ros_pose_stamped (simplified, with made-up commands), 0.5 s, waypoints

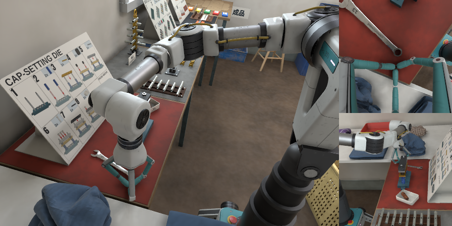R 475 184 -17, 0 0 -100, -100 6 0, 7, tips 0 -8 166, 10 5 167, -9 5 167. Base. Camera 313 575 597, 15 -79 -60, -96 -25 9
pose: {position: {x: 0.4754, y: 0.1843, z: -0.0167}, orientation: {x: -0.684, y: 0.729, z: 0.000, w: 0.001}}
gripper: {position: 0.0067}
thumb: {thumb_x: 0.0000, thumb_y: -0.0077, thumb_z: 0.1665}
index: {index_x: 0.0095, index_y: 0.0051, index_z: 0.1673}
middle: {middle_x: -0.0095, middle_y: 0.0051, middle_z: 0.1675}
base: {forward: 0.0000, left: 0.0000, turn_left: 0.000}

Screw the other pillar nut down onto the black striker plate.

pose: {position: {x: 0.4762, y: 0.1826, z: -0.0042}, orientation: {x: -0.697, y: 0.717, z: 0.001, w: 0.001}}
gripper: {position: 0.0000}
thumb: {thumb_x: 0.0000, thumb_y: -0.0050, thumb_z: 0.1639}
index: {index_x: 0.0026, index_y: 0.0016, index_z: 0.1639}
middle: {middle_x: -0.0033, middle_y: 0.0017, middle_z: 0.1638}
base: {forward: 0.0000, left: 0.0002, turn_left: 0.000}
